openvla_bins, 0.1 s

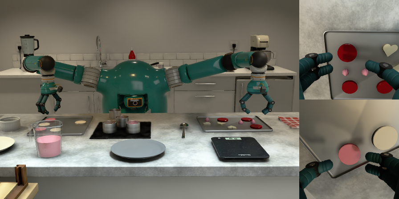R -475 60 1670, 1 98 20, -44 18 -88, 54, tips 0 -36 133, 12 35 134, -12 35 135. L 466 59 1523, 1 98 20, -100 1 4, 54, tips 0 36 133, 12 -35 134, -12 -35 134. Base. Camera 448, -1 -98 -21

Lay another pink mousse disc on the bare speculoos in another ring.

128 130 129 128 127 127 108 128 128 128 128 128 128 128 128 128 128 128 128 128 128 128 109 128 128 128 128 128 128 128 128 128 128 128 128
